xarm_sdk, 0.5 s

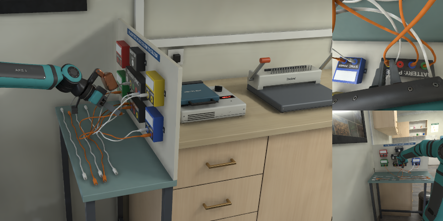R 611 -155 133, 59 -50 -63, 45 85 -26, 11. Base. Camera -421 -1255 797, 71 58 -40, 65 -76 3
arm.set_servo_cartesian([611.4, -154.7, 133.0, -157.7, 47.3, 168.9])
arm.set_gripper_position(82)
base.move(0.0, 0.0, 0.0)

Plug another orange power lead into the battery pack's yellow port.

arm.set_servo_cartesian([626.5, -167.0, 122.2, -157.2, 47.2, 169.0])
arm.set_gripper_position(0)
base.move(-0.1, 0.0, 0.0)
